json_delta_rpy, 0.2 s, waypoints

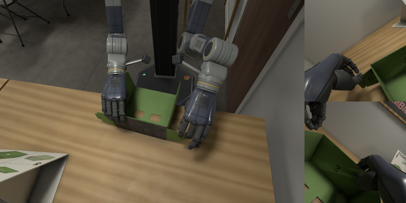R 653 -52 79, 47 7 -88, 87 13 48, 0, tips 17 59 117, 20 74 124, 4 67 125, -13 65 121, -27 68 109. L 689 156 105, 22 -19 -96, -96 14 -25, 0, tips 27 -48 121, 21 -68 125, 3 -58 126, -12 -100 122, -28 -98 105. Base. Camera 921 130 601, -54 -15 -83, -16 99 -7

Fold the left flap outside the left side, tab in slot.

{"right": {"position": {"x": 1.6, "y": 0.3, "z": -12.6}, "rotation": {"roll": -0.3, "pitch": 0.7, "yaw": 0.3}, "thumb": {"thumb_x": 1.9, "thumb_y": 13.6, "thumb_z": -8.3}, "index": {"index_x": 0.2, "index_y": -14.9, "index_z": -2.6}, "middle": {"middle_x": 0.6, "middle_y": -9.2, "middle_z": -3.2}, "ring": {"ring_x": 0.9, "ring_y": -0.4, "ring_z": -0.4}, "little": {"little_x": 0.0, "little_y": -0.3, "little_z": 0.0}}, "left": {"position": {"x": 6.7, "y": 10.1, "z": 1.0}, "rotation": {"roll": 4.0, "pitch": 0.4, "yaw": -8.5}, "grip": 0.11, "thumb": {"thumb_x": -9.0, "thumb_y": 13.0, "thumb_z": 3.0}, "index": {"index_x": 0.0, "index_y": 7.0, "index_z": 0.0}, "middle": {"middle_x": 1.0, "middle_y": -5.1, "middle_z": -0.7}, "ring": {"ring_x": 0.0, "ring_y": 6.0, "ring_z": 0.0}, "little": {"little_x": -1.0, "little_y": 2.0, "little_z": 1.0}}, "base": {"forward": -0.1, "left": 0.2, "turn_left": 0.0}}
